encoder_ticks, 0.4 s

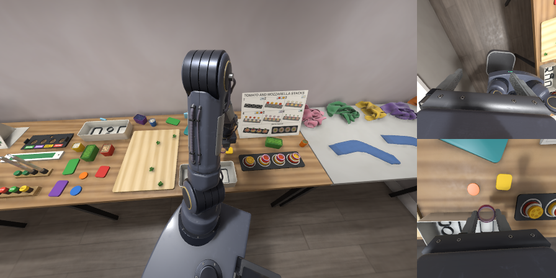R joints 41 9 -51 124 14 32 -39, 68 -506 880, 1 1 -100, -89 -46 -1, 40. L joints 68 -13 66 81 -8 103 -5, 334 270 1249, 0 0 -100, 0 -100 0, 110. Torso joints 517. Base. Head -70 52. Camera -4 -71 1523, 21 -58 -79, -94 -34 0
2518,2145,1466,3456,2211,2409,1601,40,2824,1896,2797,2973,1957,3222,1994,110,517,0,0,2048,1250,2639

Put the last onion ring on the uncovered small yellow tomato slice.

2803,2223,1513,3375,2398,2476,1250,39,2824,1896,2797,2973,1956,3222,1994,110,517,0,0,2048,1251,2638
